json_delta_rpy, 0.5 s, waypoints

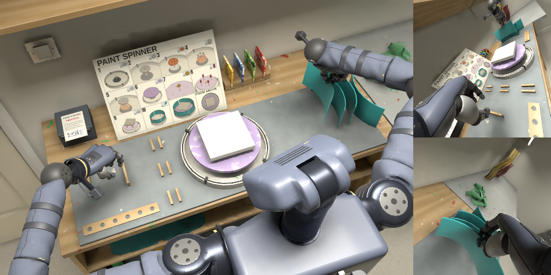R 585 -399 174, 0 0 -100, 18 -98 0, 0, tips 18 45 122, 21 59 125, 5 54 122, -10 40 66, -21 39 60. L 458 346 190, 16 -19 -97, -62 74 -25, 10, tips 15 -30 124, 15 -66 126, 6 -44 74, -10 -40 66, -21 -39 60. Base. Camera -208 246 1199, 56 -15 -82, -30 -95 -3

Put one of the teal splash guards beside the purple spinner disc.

{"right": {"position": {"x": -42.0, "y": 190.9, "z": 7.6}, "rotation": {"roll": -0.7, "pitch": -2.2, "yaw": 3.2}, "thumb": {"thumb_x": 0.6, "thumb_y": 16.5, "thumb_z": -8.2}, "index": {"index_x": -0.6, "index_y": -9.0, "index_z": -3.2}, "middle": {"middle_x": -0.4, "middle_y": -6.2, "middle_z": -3.3}, "ring": {"ring_x": 0.0, "ring_y": 0.0, "ring_z": 0.1}, "little": {"little_x": 0.2, "little_y": 0.0, "little_z": 0.1}}, "left": {"position": {"x": 0.3, "y": 0.3, "z": -0.2}, "thumb": {"thumb_x": -0.1, "thumb_y": -0.1, "thumb_z": 0.0}, "index": {"index_x": -0.4, "index_y": 0.2, "index_z": 0.0}, "middle": {"middle_x": -0.1, "middle_y": 0.0, "middle_z": -0.1}, "ring": {"ring_x": -0.2, "ring_y": -0.2, "ring_z": -0.8}, "little": {"little_x": 0.4, "little_y": 0.1, "little_z": 0.1}}}
